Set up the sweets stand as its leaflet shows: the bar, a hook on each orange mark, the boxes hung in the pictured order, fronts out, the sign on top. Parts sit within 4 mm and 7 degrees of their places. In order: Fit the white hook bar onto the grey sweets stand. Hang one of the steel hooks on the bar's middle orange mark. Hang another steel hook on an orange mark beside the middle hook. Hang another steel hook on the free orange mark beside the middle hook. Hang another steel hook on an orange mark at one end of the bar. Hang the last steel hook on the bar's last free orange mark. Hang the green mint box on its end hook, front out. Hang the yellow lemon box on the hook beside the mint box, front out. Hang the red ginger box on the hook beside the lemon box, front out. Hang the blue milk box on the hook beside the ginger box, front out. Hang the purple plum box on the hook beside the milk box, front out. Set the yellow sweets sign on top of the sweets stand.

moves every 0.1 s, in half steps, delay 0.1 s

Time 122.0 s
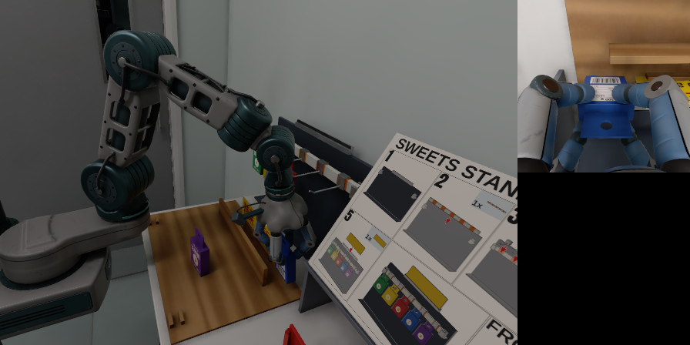C525 R527607383522597509535483592036t500473656i527500656m500528656r473500657e447511391

R470448496523552492500
R474462500526566502500
R478472504527572508500
R478476506527574510500
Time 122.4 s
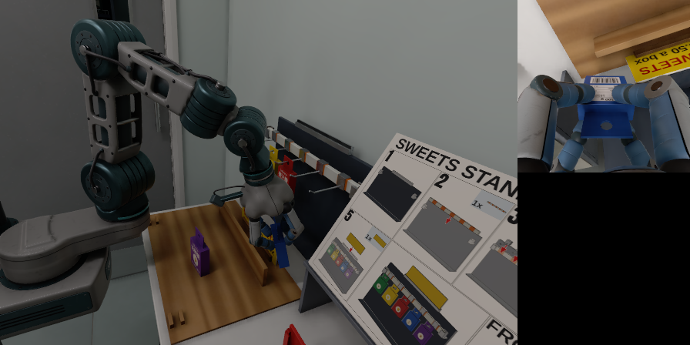C525 R521597383532594514567467566036t500473656i527500656m500528656r473500657e436510394

R481478507525574512500
R485480509525574514500
R491482513523572514500
R495482518521570516500
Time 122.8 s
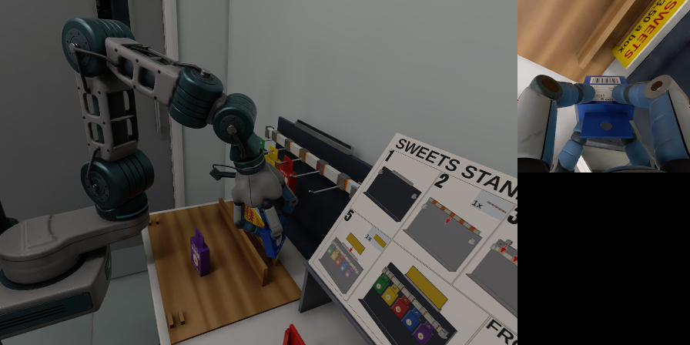C525 R517593384531594514593467514036t500473656i527500656m500528656r473500657e432510397

R500482522519570517500
R502482524519572517500
R504482528517572515500
R506482530515572515500
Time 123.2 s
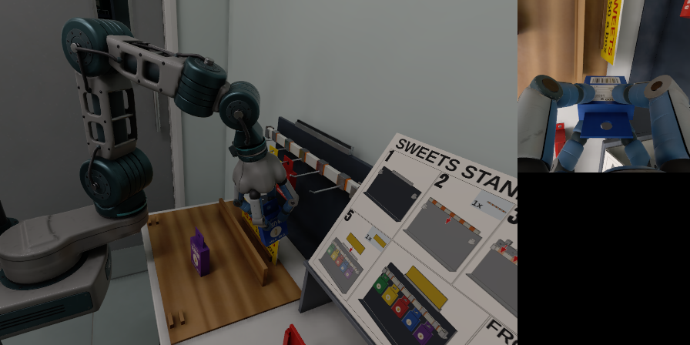C525 R517589389527596512590480460036t500473656i527500656m500528656r473500657e432510399

R508482531515574515500
R510482531515574515500
R513484533513576515500
R513484537511578515500
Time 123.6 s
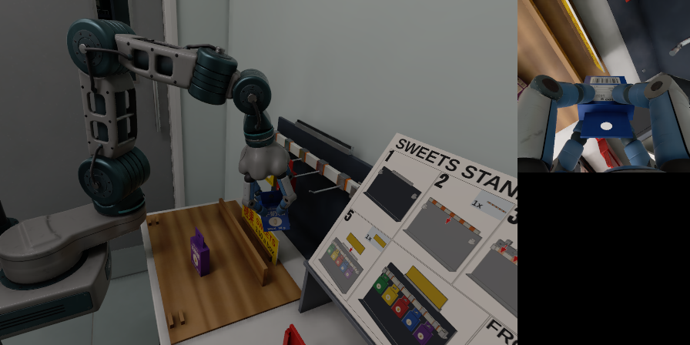C525 R519585396522597509557495418036t500473656i527500656m500528656r473500657e435510400

R515484537511578515500
R515482537509576515500
R515484535507574514500
R515486533505568512500
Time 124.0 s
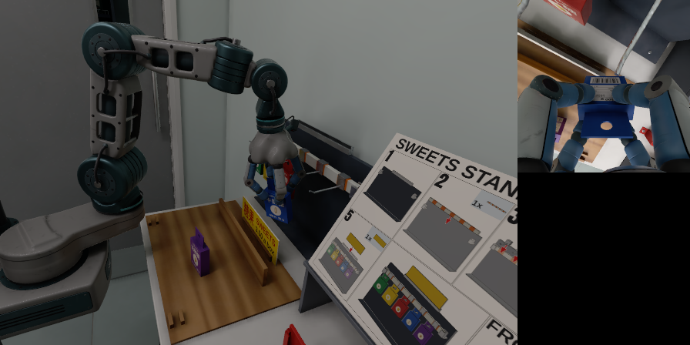C525 R522581404514599506503505400036t500473656i527500656m500528656r473500657e441511402

R512490527505552508500
R509492519502538506500
R505496510500520504500
R502498504500506500500
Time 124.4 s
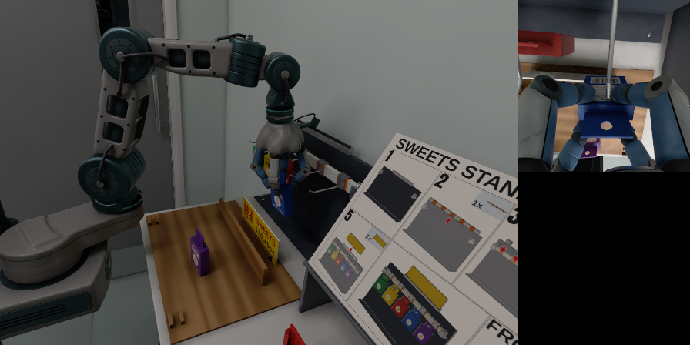C525 R524579409510599503467507406036t500473656i527500656m500528656r473500657e446512403

hold
hold
R514500505500498502500
R529502510498496504500
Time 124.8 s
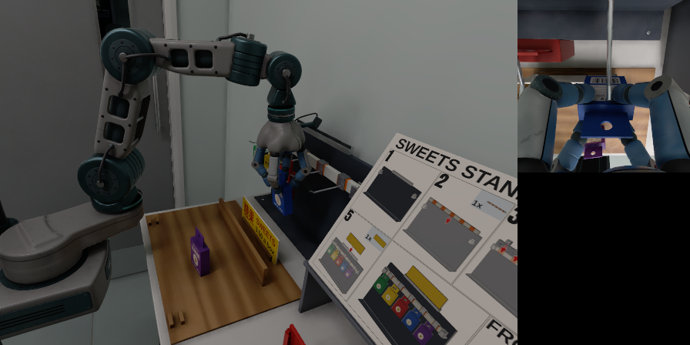C525 R524579409510599503466507406036t500473656i527500656m500528656r473500657e447513403

R533504512
R523506508
R517506507502500496500i491499497m499491496r510499496
R517506509503500492500
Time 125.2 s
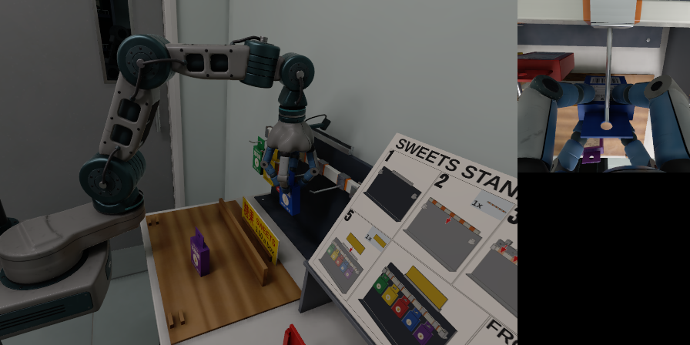C525 R530580411508600503468505406036t500473656i527500656m500528656r473500657e453515403

R517506509505500492500
R517506507505500488500
R521504506508500479500i491499496m499491496r510499496
R523500510512500473500i491499496m499491496r510499496e468494502
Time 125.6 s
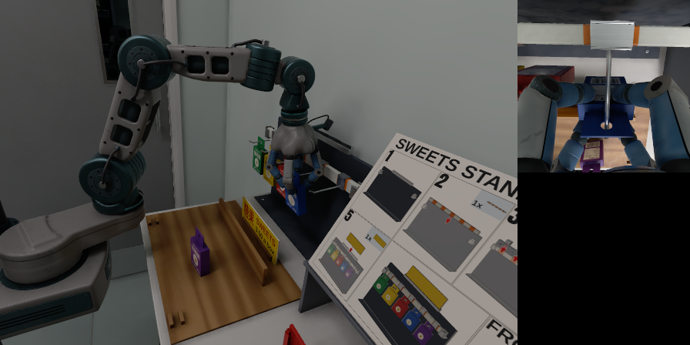C525 R534582413516598506468511406036t500473656i527500657m500527656r473500657e451514403

R523496510516500469500i491499496m499491497r510499496
R521496510516500469500i491499496m499492497r510499496
R515498507510500477500i491499497m499492497r510499496
R510502503505500488500i491499496m499491496r510499496
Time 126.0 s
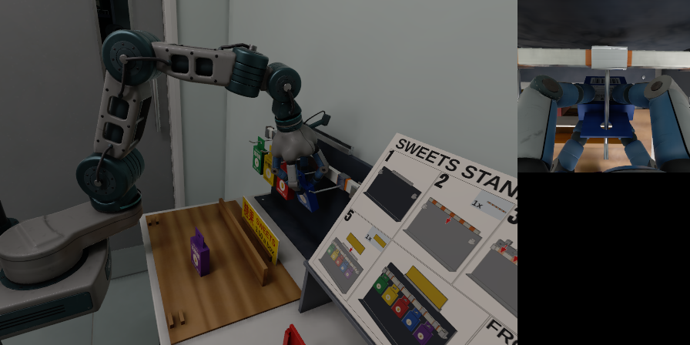C525 R539581415537592516472527408036t500473656i527500656m500528656r473500656e444513403

Ri491499496m499491496r510499496
R502502500i491498496m499491496r510499496
Ri491498497m499492497r510498496
Ri491498497m499492497r510498496
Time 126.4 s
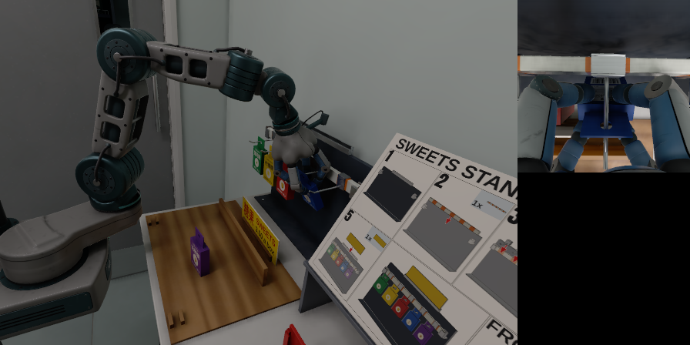C525 R540582416540590517473529408036t500473656i527500656m500527656r473500656e444513403

Rt500504499i493499498m499494498r507499498
Rt500501499i498500499m500498499r502500499
Rt500499500i501500500m500501500r499500500
Rt500497500i503500500m500503500r497500500
R500500500t500498500m500502500
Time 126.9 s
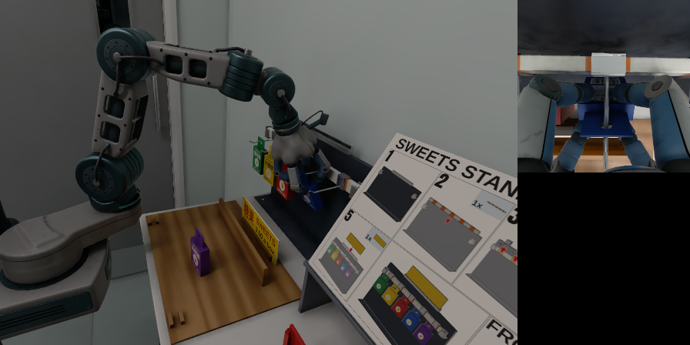C525 R540582416539590517473529408039t500471657i528500657m500529656r472500657e444513403

hold
Rt500495500i506500500m500506500r494500500
Rt500494500i507500500m500507500r493500500
Rt500494500m500507501
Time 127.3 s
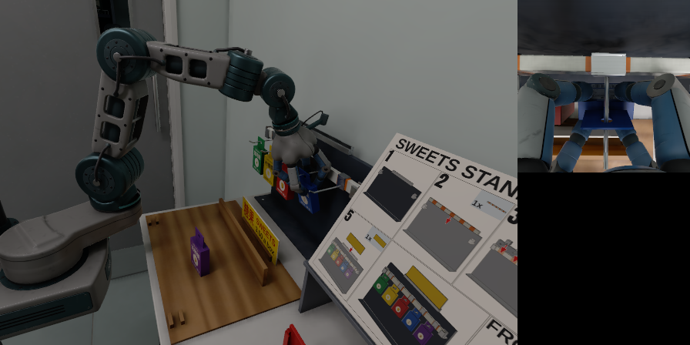C525 R540582416539590517473529408047t500467657i533500657m500533656r467500657e444513403

Rt500497501r496500501
Rt500498501i502500501m500503501
hold
hold
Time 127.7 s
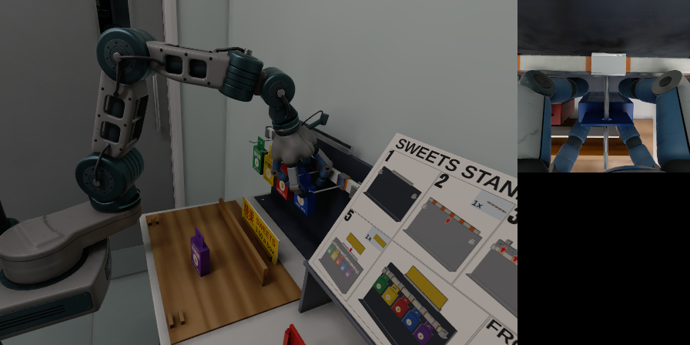C525 R540582416539590517473529408057t500462658i537500657m500538657r462500657e444513403

hold
R496500498t500498500i502500500r498500500
R492498497
R492496497t500499500
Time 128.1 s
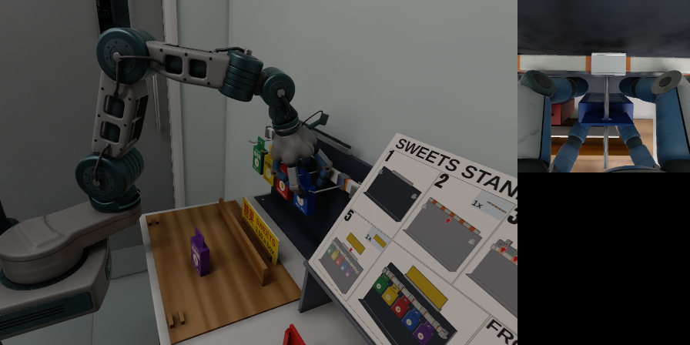C525 R540582416540590517473529408059t500461658i539500658m500539657r461500658e443512403

R492496497
R492494495
R492486495
R494480496
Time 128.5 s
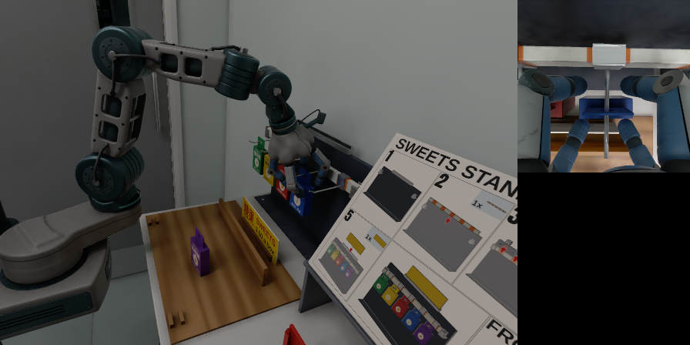C525 R538580415539590517473529408060t500460658i540500658m500539657r460500658e441512403

R496474498
R496466498
R498458498
R500458498
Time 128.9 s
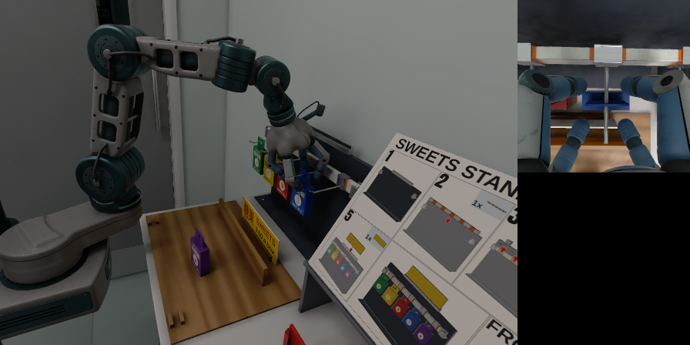C525 R537574414540590517473529408060t500460658i540500658m500539657r460500658e440511402

R500464500
R498478500
hold
R500500500
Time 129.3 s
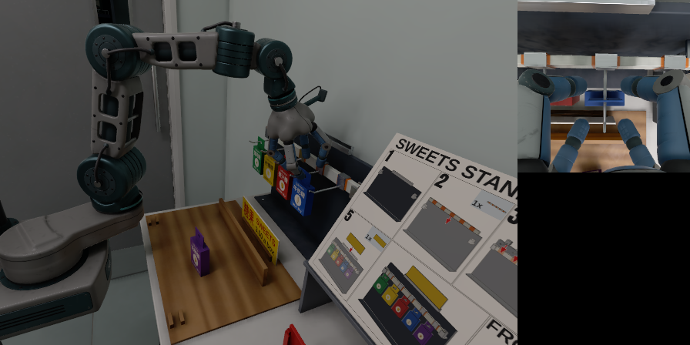C525 R536568414540590517473529408060t500460658i540500658m500539657r460500658e440511402

hold
R498502498t500499500i501500500m500502501r499500500
R479506494
R457510485502498498500m500501500
R434516479502494498500
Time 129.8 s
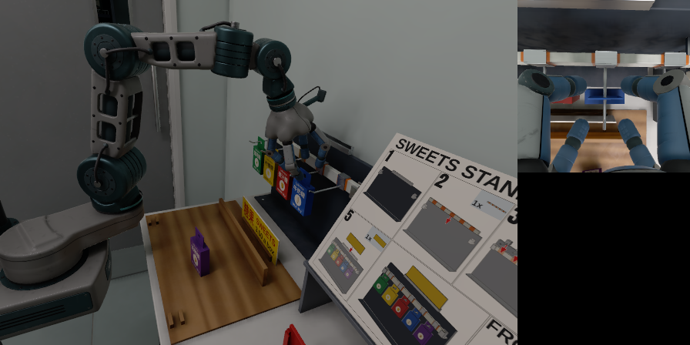C525 R534569413540590517473529408062t500460658i540500658m500540658r460500658e435510402

R422524472500494500500
R416532470500494502500
R411538469500494502500
R411542469500494502500
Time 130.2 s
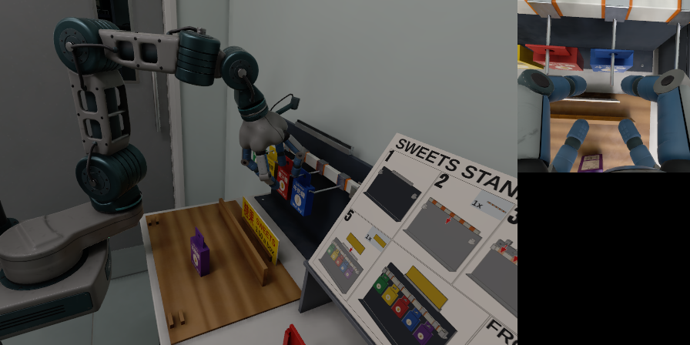C525 R517574408540589520478530407062t500460658i541500658m500540657r459500658e420510405

R414544470500494502500
R416548470500492504500
R416552470498492504500
R420556470498494506500e486508553
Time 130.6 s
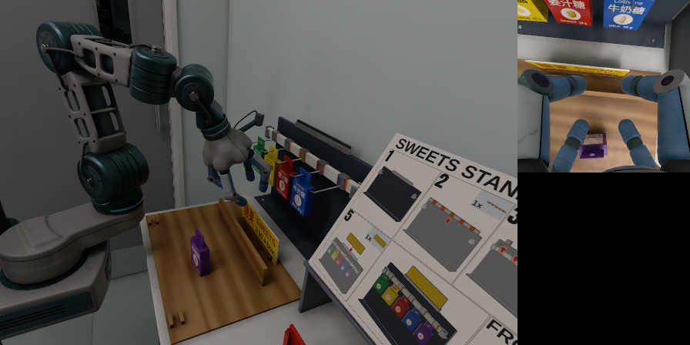C525 R498584401539589522483531406062t500460658i541500658m500540657r459500658e410514414

R422558474498494506500e499498546
R426558475e502492532
R434552475498496506500e499490516
R448542480498496506500e498490502
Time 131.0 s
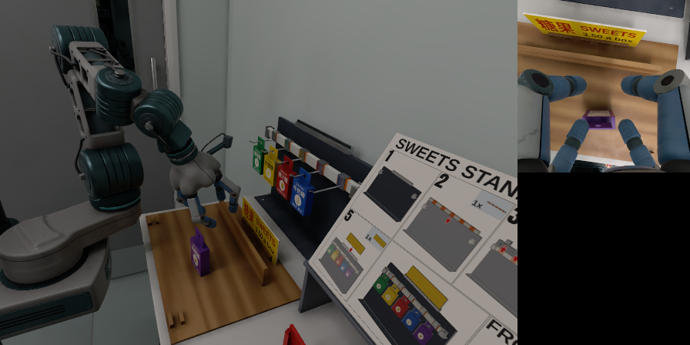C525 R482596396537590523486530406062t500460658i541500658m500540657r459500658e410513422

R463530487e496492496
R479518492e496496494
hold
hold
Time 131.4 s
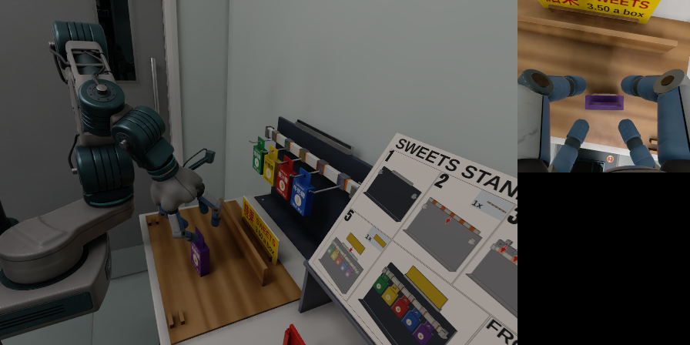C525 R476602394534591524487530405062t500460658i541500658m500540657r459500658e409512422

hold
R500518500
R500536500498502502500e500492476
R502546500e499490466
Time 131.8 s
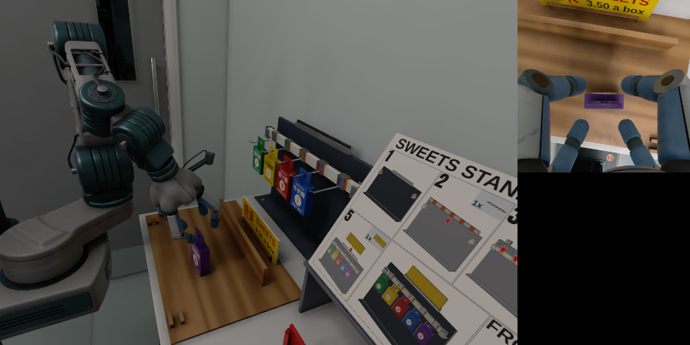C525 R476604394534591523486529405062t500459658i541500658m500540657r459500658e410511419

R502544500498502500500e503492464
R500542500e506496469
R500538500e508498471
R498534500e508500473
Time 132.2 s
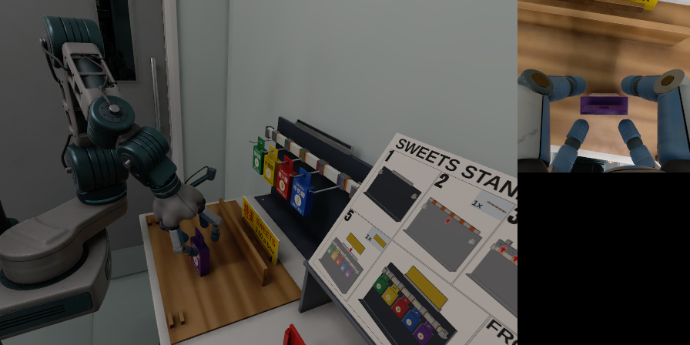C525 R476614394533592522485529405062t500459658i541500658m500540657r459500658e411510412

R500528500e508500475
R500518500e503502486
hold
hold
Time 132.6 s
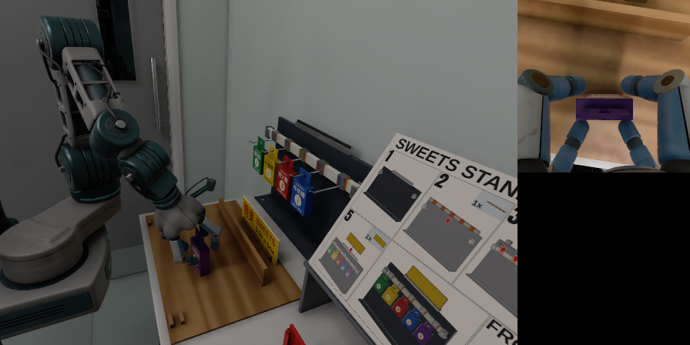C525 R476619394534592522485528405062t500459658i541500658m500540657r459500658e412510408

Rt500506500i493500500m500494500r507500500
Rt500513500i487500500m500488500r513500500
Rm500488500
Rt500504498i494500498m500494498r506500498
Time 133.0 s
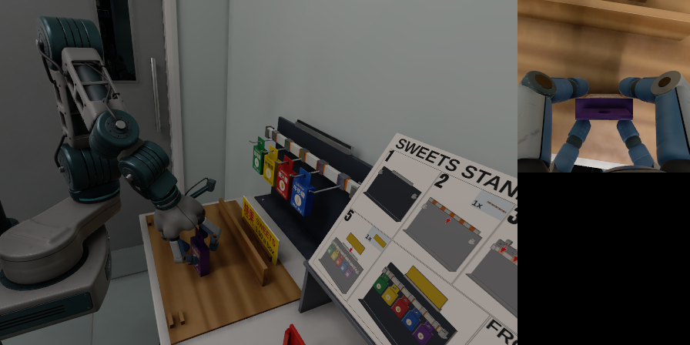C525 R476619394534592522485528405046t500468658i532500658m500533658r468500658e412510409

Rt500505497i491500496m500492496r509500496
Rt500507497i488500495m500489495r512500495
Ri490500496
Ri492500497
